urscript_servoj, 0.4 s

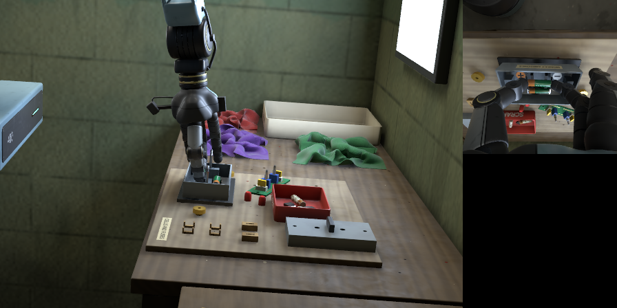R joints -32 34 11 125 -37 20 -8, 491 344 868, 14 -1 -99, 11 99 0, 43, tips 0 -35 175, 30 100 174, 0 31 177, -30 94 176. Torso joints 517. Camera 444 -1261 1326, 7 96 -26, 100 -5 7
servoj([-0.5538, 0.5856, 0.1993, 2.1756, -0.6453, 0.3547, -0.1405])
rq_move(183)
set_thumb([0.000, -0.035, 0.175])
set_index([0.030, 0.100, 0.174])
set_middle([0.000, 0.031, 0.177])
set_ring([-0.030, 0.094, 0.176])
set_torso([0.517])

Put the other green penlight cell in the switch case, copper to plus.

servoj([-0.5662, 0.5997, 0.1843, 2.1752, -0.6563, 0.3390, -0.1284])
rq_move(208)
set_thumb([0.000, -0.020, 0.171])
set_index([0.030, 0.100, 0.175])
set_middle([0.000, 0.010, 0.171])
